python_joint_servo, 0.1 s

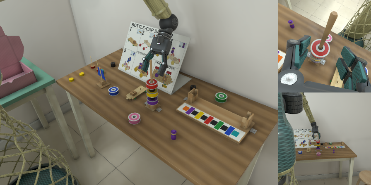R joints 112 8 -24 87 2 -69 -27, 584 -514 192, -72 -1 -70, -2 100 1, 71. Torso joints 802. Camera -154 -947 721, 65 46 -61, 53 -85 -7
arm.servo_j([1.951, 0.145, -0.418, 1.525, 0.028, -1.197, -0.464])
arm.gripper.move(0.071)
torso.move(0.802)

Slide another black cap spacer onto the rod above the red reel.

arm.servo_j([1.954, 0.090, -0.384, 1.502, 0.032, -1.239, -0.439])
